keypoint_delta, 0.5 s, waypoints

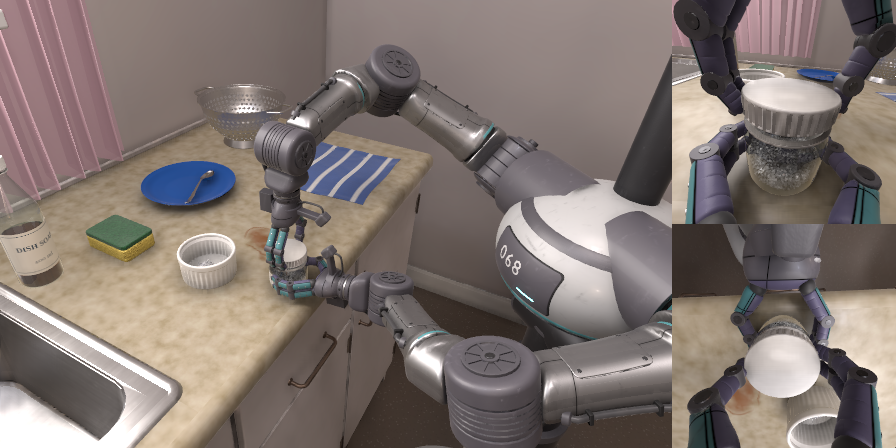R -57 423 542, 0 100 0, -43 0 -90, 50, tips 0 -33 96, 8 28 96, -8 29 96. L -57 460 542, -86 15 48, 49 0 87, 51, tips 0 32 95, 8 -30 97, -8 -30 97. Camera 485, 2 56 83, 100 -4 0

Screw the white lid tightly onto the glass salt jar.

R497502501523499444475500555t500523496i500482497m500480497 L500500500493500487508500512t500461485i500533490m500533490
